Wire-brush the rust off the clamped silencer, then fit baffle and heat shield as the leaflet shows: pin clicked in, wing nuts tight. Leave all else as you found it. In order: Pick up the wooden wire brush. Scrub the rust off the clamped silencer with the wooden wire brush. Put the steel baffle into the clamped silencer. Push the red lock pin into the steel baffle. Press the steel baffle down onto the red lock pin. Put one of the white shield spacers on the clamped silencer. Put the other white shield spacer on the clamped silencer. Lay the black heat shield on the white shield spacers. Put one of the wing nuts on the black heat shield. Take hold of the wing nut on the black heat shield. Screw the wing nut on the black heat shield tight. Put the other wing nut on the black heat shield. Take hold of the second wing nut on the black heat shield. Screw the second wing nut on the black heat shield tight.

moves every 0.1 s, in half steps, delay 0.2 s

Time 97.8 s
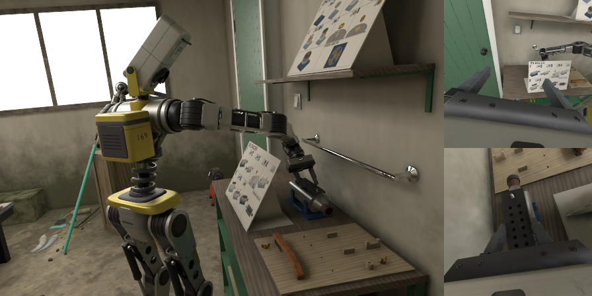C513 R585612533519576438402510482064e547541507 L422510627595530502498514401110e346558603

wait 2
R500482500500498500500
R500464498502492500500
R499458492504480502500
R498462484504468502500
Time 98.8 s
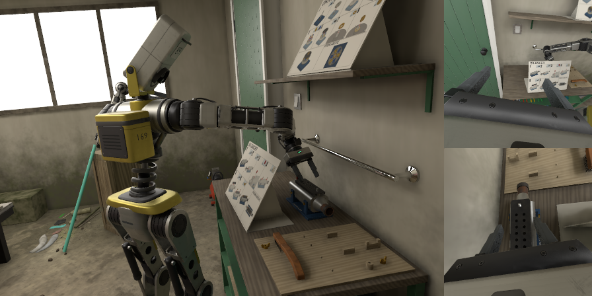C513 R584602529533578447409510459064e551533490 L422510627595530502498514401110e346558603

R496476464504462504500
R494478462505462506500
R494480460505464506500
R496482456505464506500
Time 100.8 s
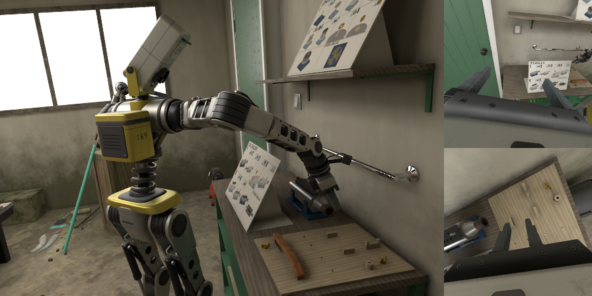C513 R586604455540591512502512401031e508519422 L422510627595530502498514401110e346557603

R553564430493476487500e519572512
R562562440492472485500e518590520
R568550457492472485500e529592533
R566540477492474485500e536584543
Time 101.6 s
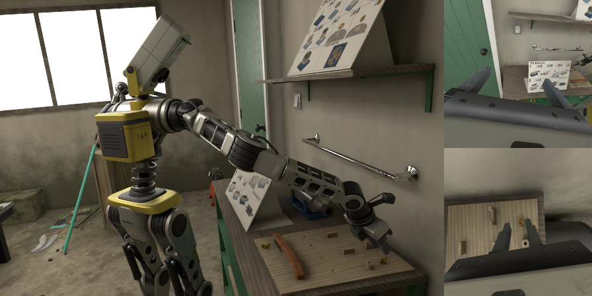C513 R609625435550584520536502407031e518548433 L422510627595530502498514401110e346557603

hold
R500500500
hold
hold
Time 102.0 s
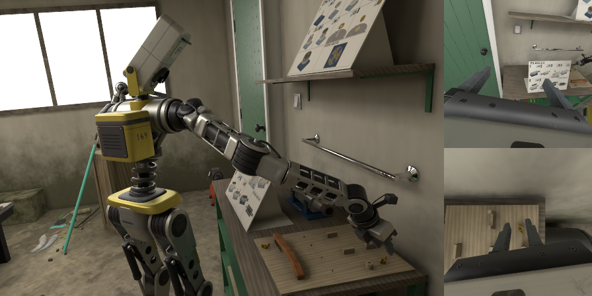C513 R611626435551584521538500408031e518549434 L422510627595530502498514401110e346557603

R500514500498500502500e501522510
R502530500e504538522
R502536500e505538526
R500532500e504532524
R500524500e502526520
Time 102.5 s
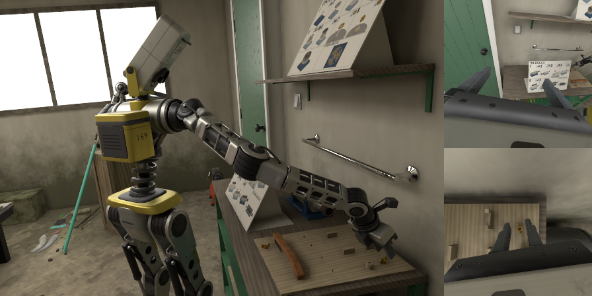C513 R611631435550584521539500408031e519555438 L422510627595530502498514401110e346557603

R500516500e501518514
hold
R500502500
hold
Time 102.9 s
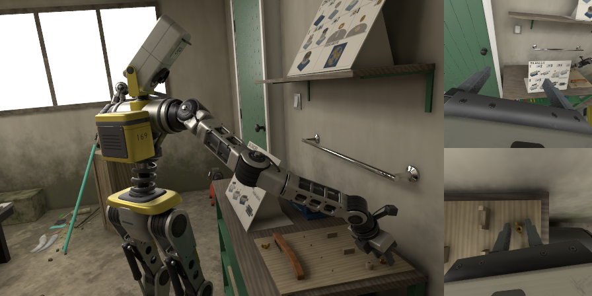C513 R611635435550584521539500408031e520559441 L422510627595530502498514401110e346558603

R500500500500502500469
hold
R500500500500500500500
hold
hold
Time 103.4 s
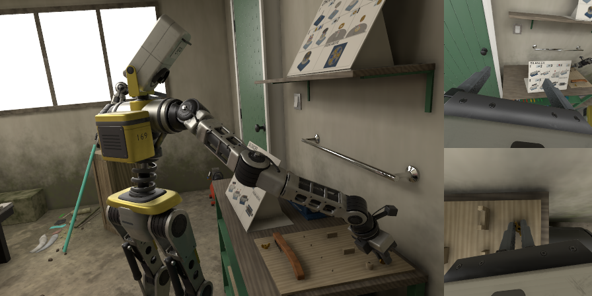C513 R611635435550584520538500407013e520559440 L422510627595530502498514401110e346558603

hold
R498482500
R494462505e477488474
R476452520e455480454
R457450536502500502500e442470443
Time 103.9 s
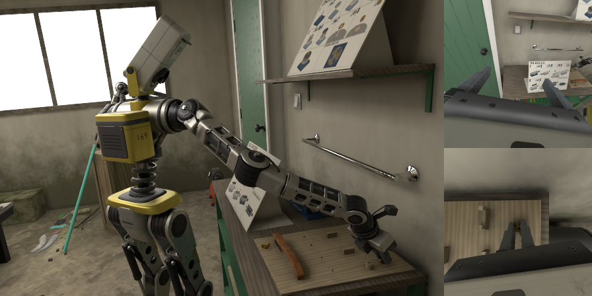C513 R611632435550584520538500408013e517558438 L422510627595530502498514401110e346557603

R445450554502498502500e444456443
R445450570e455444452
R448452582502496502500e471450467
R454452587502496504500e482462480
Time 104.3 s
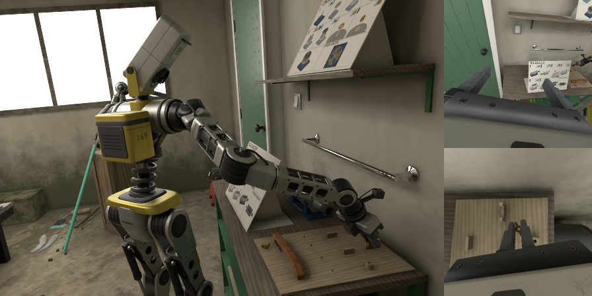C513 R601621444549584521538500408013e506548426 L422510627595530502498514401110e346557603

R463452590500496504500e493474489
R469454594499496506500e508480497
R475458595499494506500e520484504
R479460597498494504500e531488511
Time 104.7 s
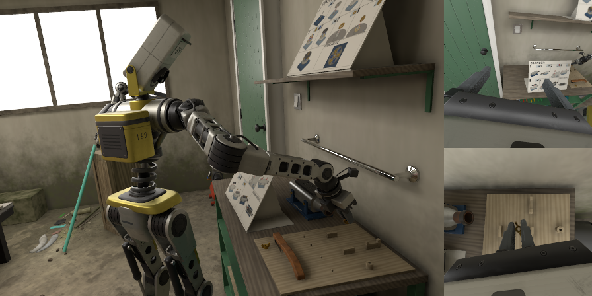C513 R592611463547585522541501409013e504542423 L422510627595530502498514401110e346558603

R486460598496494504500e544486518
R490462599496492504500e553488525
R492466601496492504500e559488532
R496468601498492504500e564486540
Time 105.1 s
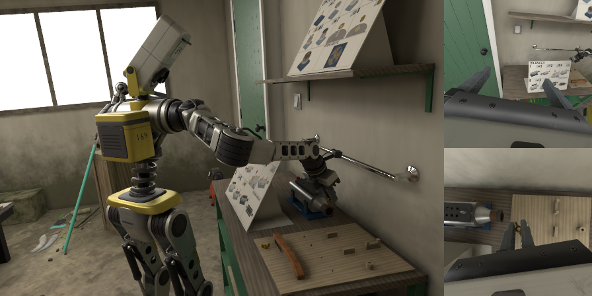C513 R588602484543588522545500411013e513539426 L422510627595530502498514401110e346557603

R498472603498494504500e569480547
R498476605498494502500e570476553
R498480605500494500500e571466563
R498484605500496498500e567458568
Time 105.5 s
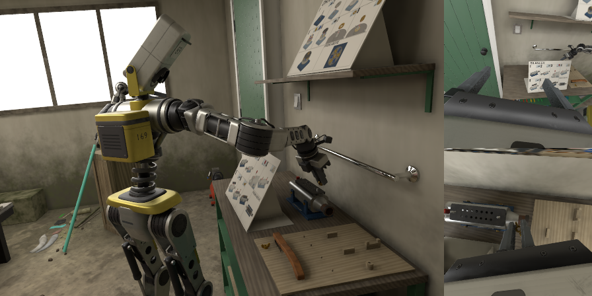C513 R587595506539589522549500413013e528535437 L422510627595530502498514401110e346558603

R496492605502496498500e566456578
R495500607502496496500
R492510605504498496500
R490518601505500493500
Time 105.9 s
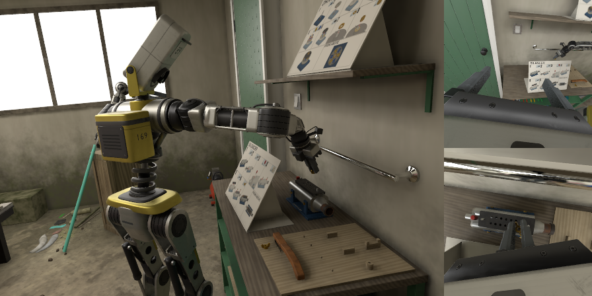C513 R587593529540589524552499415013e542526453 L422510627595530502498514401110e346557603

R485532588505500493500
R481544570505500493500
R486542544506500495500
R494534521504500496500
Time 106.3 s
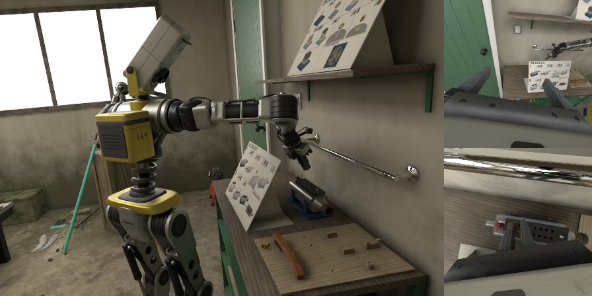C513 R584598550544586526553499415013e549523472 L422510627595530502498514401110e346557603

R498520504
hold
hold
hold
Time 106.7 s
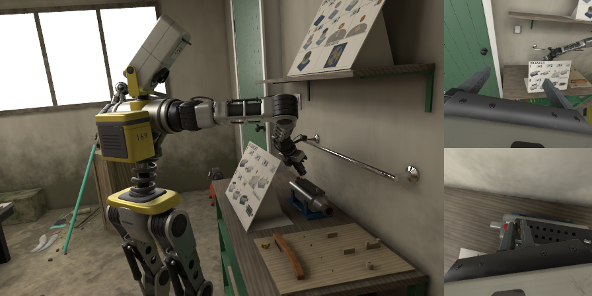C513 R583605554546584528552500415013e550524476 L422510627595530502498514401110e346557603

R500500500
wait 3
R500502500
R500506500
R500508502
R500510500
R500510500
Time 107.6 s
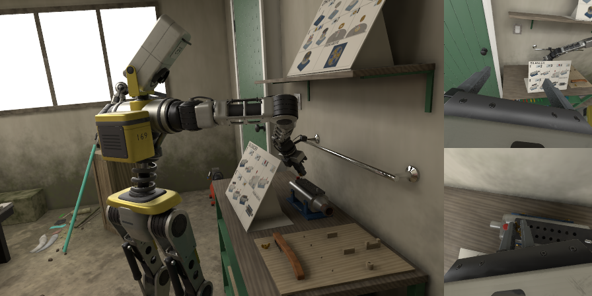C513 R583605554546584528552500415013e550524476 L422510627595530502498514401110e346557603

R500508500
R500508500
R500510500
R500512500
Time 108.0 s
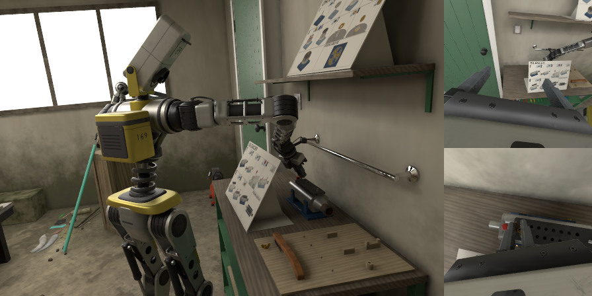C513 R583607554546584528552500415013e550524477 L422510627595530502498514401110e346557603

hold
hold
R500498500500500500512
hold
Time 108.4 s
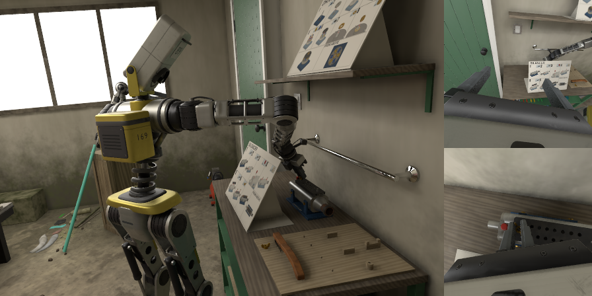C513 R583609554546584528552500415012e550525477 L422510627595530502498514401110e346558603

hold
hold
R500492500491488495500
R500484500481478492500
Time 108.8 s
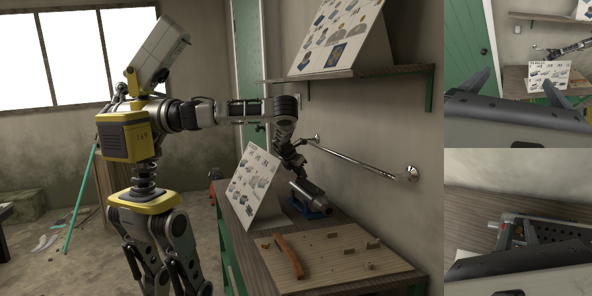C513 R583608554546584528552500415024e550525477 L422510627595530502498514401110e346557603

R500478500477472494500e498496500
R498478500476472500476e500496502
R492486503477472506500e501496508
R485494510477470508500
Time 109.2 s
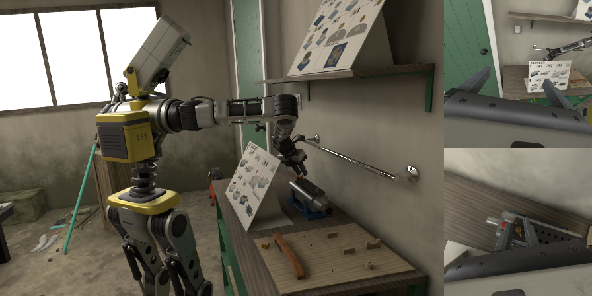C513 R583604554544587523567485427023e550524477 L422510627595530502498514401110e346557603

R479500512477470510500
R477504510479470510500
R481512508479470508500
R486520505479470508500
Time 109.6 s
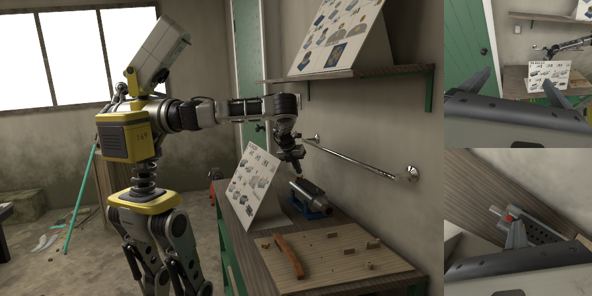C513 R579604556534592517581481444000e551523481 L422510627595530502498514401110e346557603

R492526505480470504500
R500526502482468498500
R515514507483466494500
R527500511485468489500
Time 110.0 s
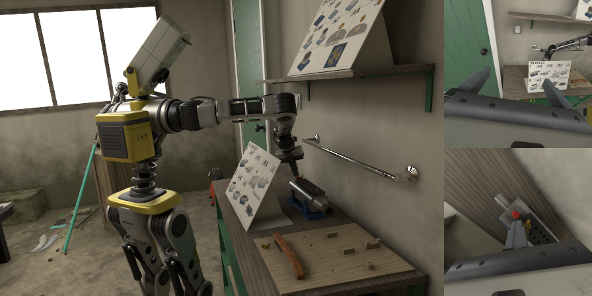C513 R577608557527596510592477468000e551523487 L422510627595530502498514401110e346557603

R533494509488470485500
R534494499488468481500
R531498485488468481500
R525500473488468485500
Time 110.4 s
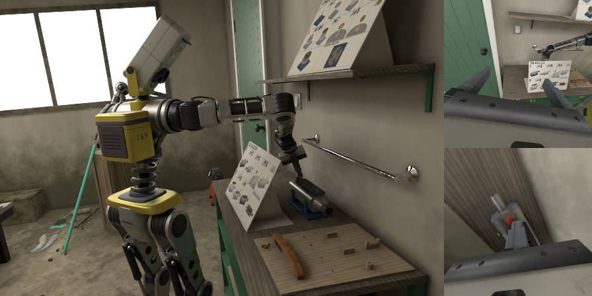C513 R583608558535593507594465497000e551523492 L422510627595530502498514401110e346557603

R517500464487470491500
R510500461487470495500
R492504463486470505500
R475506474487470515500
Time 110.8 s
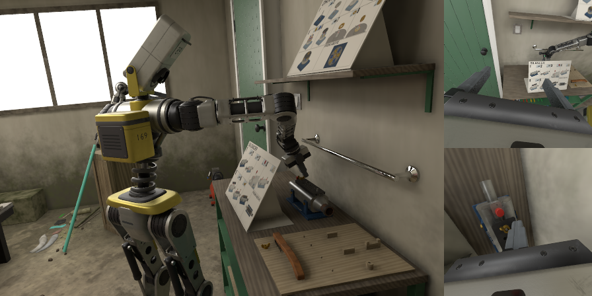C513 R587608552541591507588459522000e551523486 L422510627595530502498514401110e346557603

R466508481486470521500
R464508485486470521500
R468504501488470517500
R470502519489468515500
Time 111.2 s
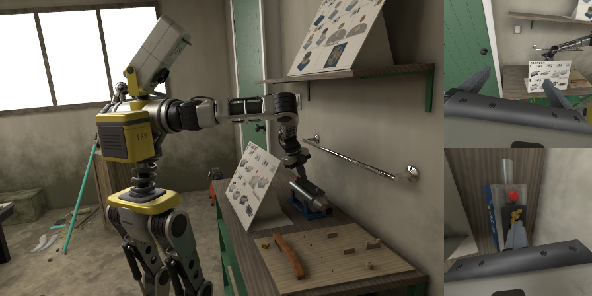C513 R581610547527596506585473545000e551523482 L422510627595530502498514401110e346558603

R471500531489466511500
R475500535491464507500
R495498535492464503500
R515498533492464497500
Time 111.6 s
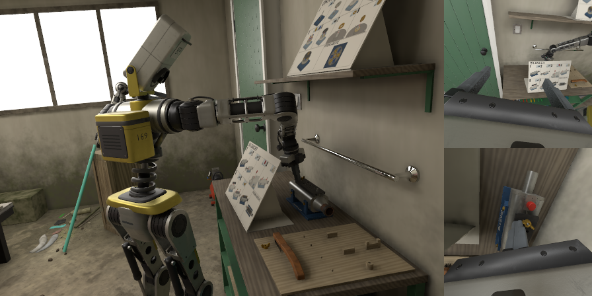C513 R575610552518598504573484567000e551522488 L422510627595530502498514401110e346558603

R525494532493464491500
R529492529493464489500
R533496509492466485500
R535498492494468482500
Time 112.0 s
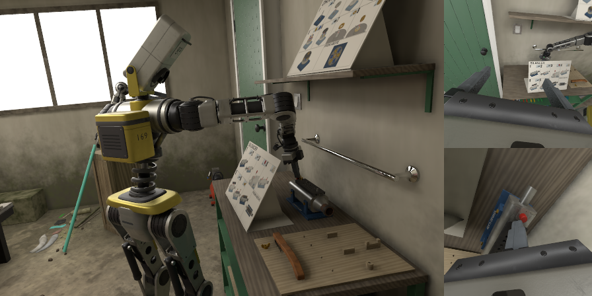C513 R580609559521598503551486585000e551523495 L422510627595530502498514401110e346557603

R534498481494468484500
R530498475493468489500
R515500468492470499500e503508468
R500502462491472509500e500508464
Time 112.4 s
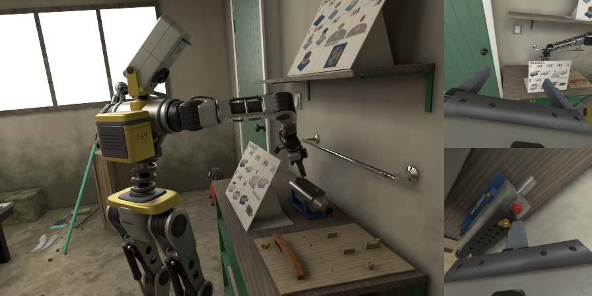C513 R586609556531595505528486595000e551522492 L422510627595530502498514401110e346557603

R488504461490472517500e499504470
R481504466490472523500
R470504481490474525500
R463504494492474525500
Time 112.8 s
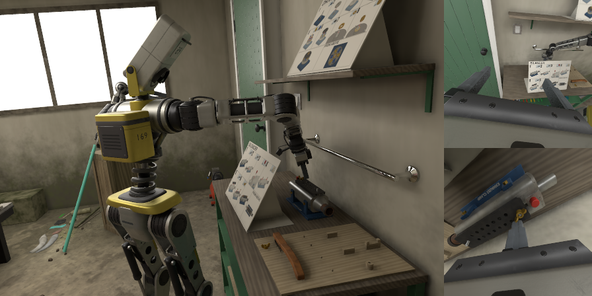C513 R585609548519598504508495600000e551523485 L422510627595530502498514401110e346557603

R460504506494474523500
R463502514494476519500
R474498525495476513500
R487498535499476506500
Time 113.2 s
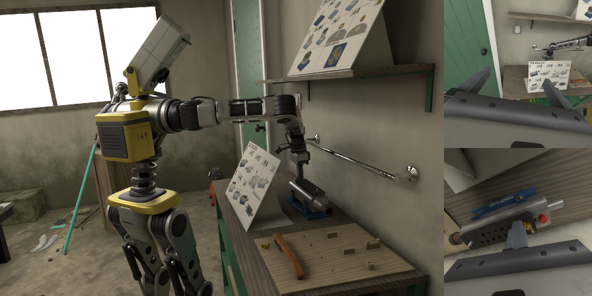C513 R577610548502600501489500599000e551524488 L422510627595530502498514401110e346557603

R498500540500478498500
R506500540501480490500
R521498528500480484500
R534496517500482478500
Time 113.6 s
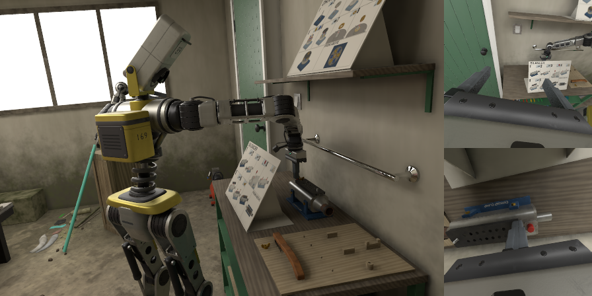C513 R576610555502600500474501597000e551525493 L422510627595530502498514401110e346557603

R541494508501482474500
R536496502501484474500
R524498500500492482500
hold
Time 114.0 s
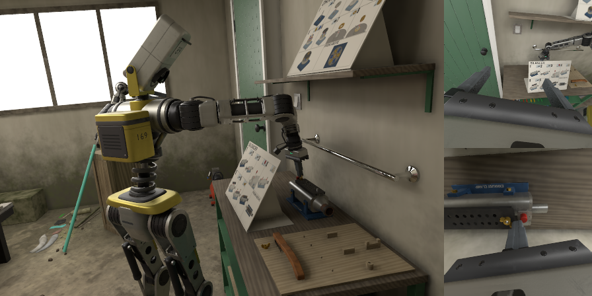C513 R583609558520598502461507592000e551524496 L422510627595530502498514401110e346557603

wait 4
R500502498
hold
R500502498
hold
hold
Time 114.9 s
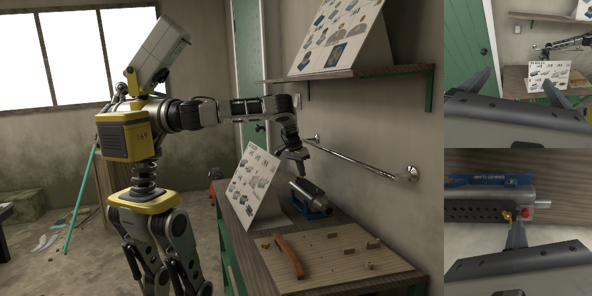C513 R584609558523597502460508591000e551524496 L422510627595530502498514401110e346557603

R506500483499494494500
R513500469499490488500
R514500458497490490500
R508500461498490498500
R491502469497490512500
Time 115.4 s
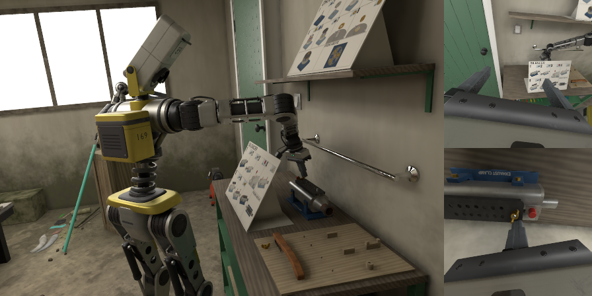C513 R586609553529596503456511589000e551524490 L422510627595530502498514401110e346557603

R475504474496492522500
R468506479495496529500
R464506485495496531500
R466500505497496526500
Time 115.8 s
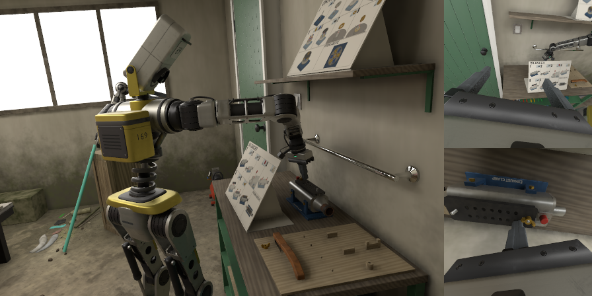C513 R583609548518598502450508586000e551524486 L422510627595530502498514401110e346557603

R468498521498498522500
R473498531497500514500e501494534
R479498534499500506500
R498498536502500496500
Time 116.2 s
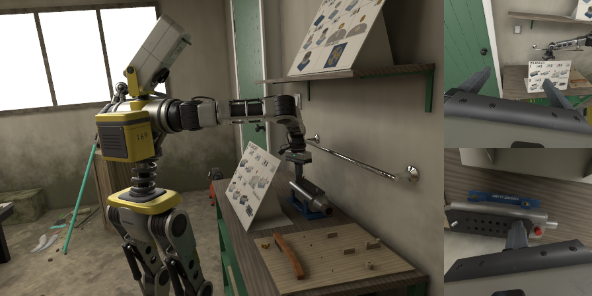C513 R576610550499600499448500585000e551524490 L422510627595530502498514401110e346557603

R514500535503502490500
R527500527504504481500
R532498521504502476500
R535496513505502473500
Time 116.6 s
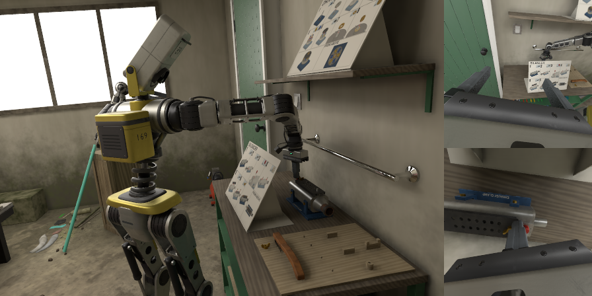C513 R578610557505600500449502586000e551524496 L422510627595530502498514401110e346557603

R536496498505504473500
R530498481504504476500
R523498470502504482500
R516498462501504492500
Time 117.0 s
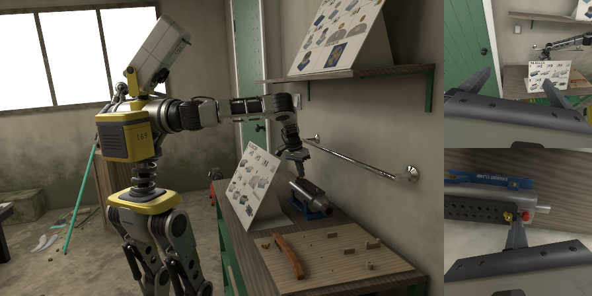C513 R585609557524597503452509587000e551523494 L422510627595530502498514401110e346557603

R508500461500504502500
R491504467497504512500
R475506474496504522500
R466506479497502528500
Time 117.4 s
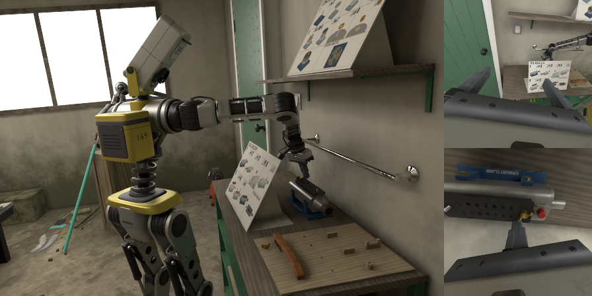C513 R586609550525597503455509589000e551523487 L422510627595530502498514401110e346557603

R462506484497502528500
R466500503499502526500
R470498521498500522500
R475498533499498514500
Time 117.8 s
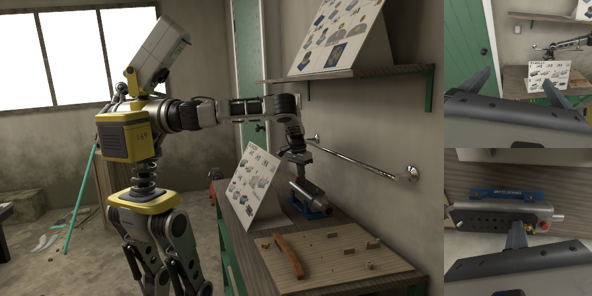C513 R579610547504600501455501590000e551524487 L422510627595530502498514401110e346558603

R481498536501498506500
R496498537502498500500
R512500535503496494500
R525500530505494487500
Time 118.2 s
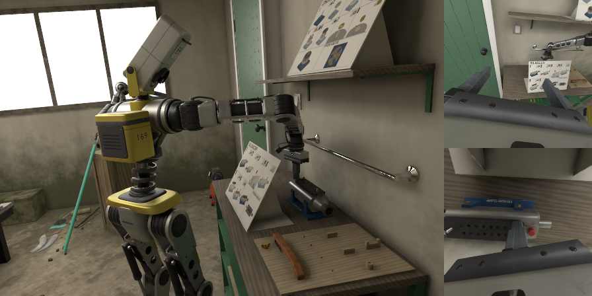C513 R575609554498600501454499589000e551524493 L422510627595530502498514401110e346557603

R528498521504492483500
R517492508504490483500e502488498
R500486498501488486500
R499484492499486486500
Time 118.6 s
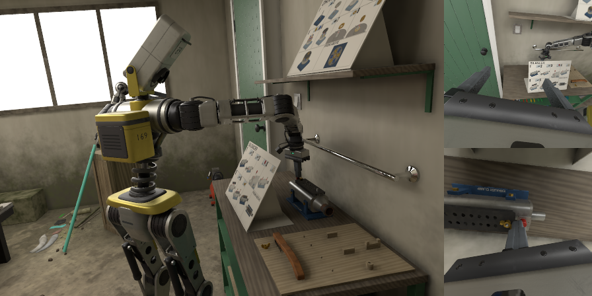C513 R580609558508600504449501586000e551524496 L422510627595530502498514401110e346557603

R507486487499484488500
R510492477497482490500
R507498469497480494533
R504500478496480498500
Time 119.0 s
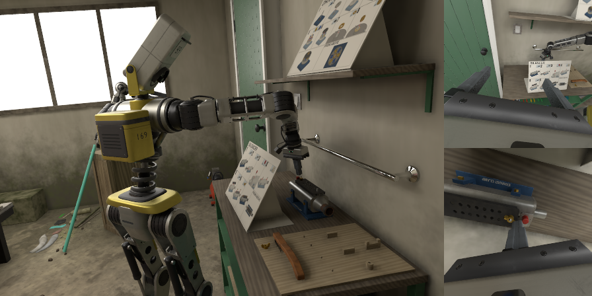C513 R580606555517599504440507579000e551521491 L422510627595530502498514401110e346557603

R501502492494480503500
R500512502493478515500
R500524502492478523500
R500522500496486517500
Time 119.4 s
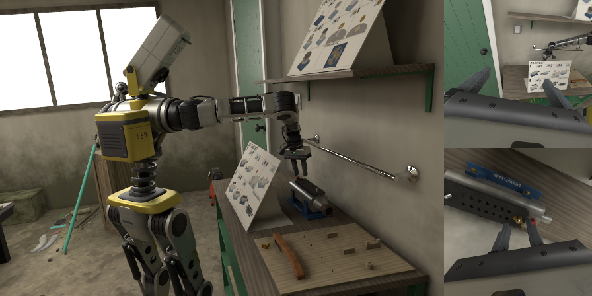C513 R581607553513599503427507568033e551522490 L422510627595530502498514401110e346557603

R500514500
R500506498
hold
hold
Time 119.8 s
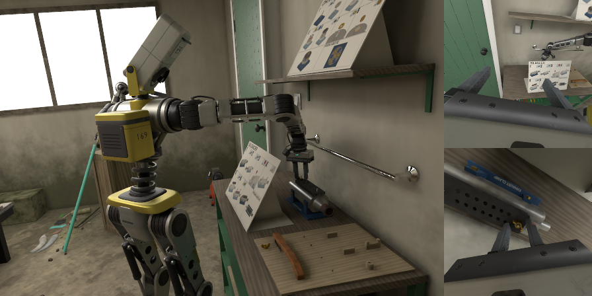C513 R581610553505600501423503564033e551524493 L422510627595530502498514401110e346557603

R500500500500500500467
hold
hold
hold
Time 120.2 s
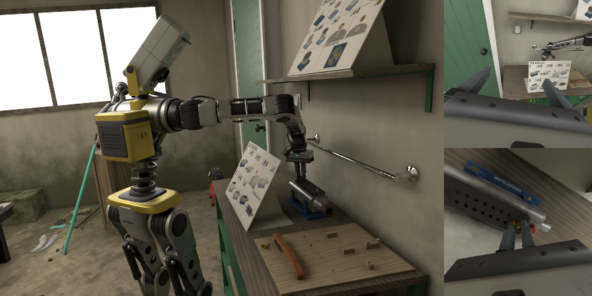C513 R581611553505600502423503564012e551524493 L422510627595530502498514401110e346557603

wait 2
R502500500502538500500
R502500500502576500500
R502500500504590502500e500494504
R502500500506592501500
